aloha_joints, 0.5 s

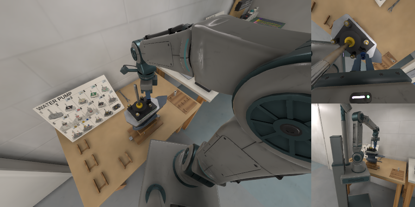R joints 18 -3 60 116 3 66 -59, 324 250 336, 0 0 -100, 98 17 0, 13. Torso joints 464. Base. Head 9 55. Camera -5 161 739, 57 9 -82, 15 -99 0
[0.313, -0.049, 1.040, 2.021, 0.048, 1.145, -1.038, 0.12, 0.464, 0.000, 0.000, 0.000, 0.153, 0.958]

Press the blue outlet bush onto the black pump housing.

[0.312, -0.044, 1.040, 2.028, 0.045, 1.131, -1.038, 0.08, 0.464, 0.000, 0.000, 0.000, 0.153, 0.958]
